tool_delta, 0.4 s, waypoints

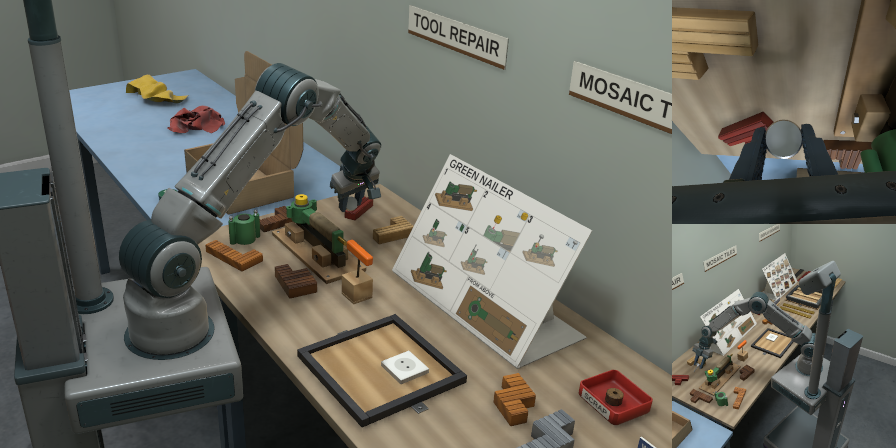R 36 895 1765, -10 89 44, -85 15 -50, 34. Base. Camera 980, 0 48 88, 100 0 0

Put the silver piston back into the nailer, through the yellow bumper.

R472502441506535462490
